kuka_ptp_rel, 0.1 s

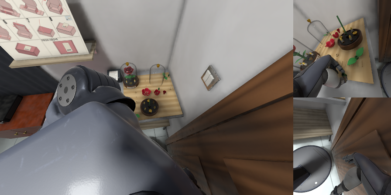R joints -46 6 -9 126 0 -68 3, 153 -164 808, -43 0 -90, 89 15 -43, 96, tips 15 -12 123, 21 106 124, 4 106 125, -13 107 122, -28 104 102. L joints -57 4 35 115 67 -43 -48, 147 385 828, 0 -10 -99, -100 -2 0, 2, tips 15 -34 125, 16 -59 126, 6 -44 74, -10 -40 66, -22 -39 59. Torso joints 843. Base. Head 51 60. Camera 92 51 1537, 31 38 -87, 77 -63 0

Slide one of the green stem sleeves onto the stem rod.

L: GRIP(0.3)
L: SET_thumb({thumb_x 0.9, thumb_y -3.3, thumb_z -2.1})
L: SET_index({index_x 0.6, index_y 2.9, index_z -1.3})
L: SET_middle({middle_x 0.1, middle_y 0.1, middle_z -1.2})
L: SET_ring({ring_x 0.0, ring_y 0.0, ring_z -2.2})
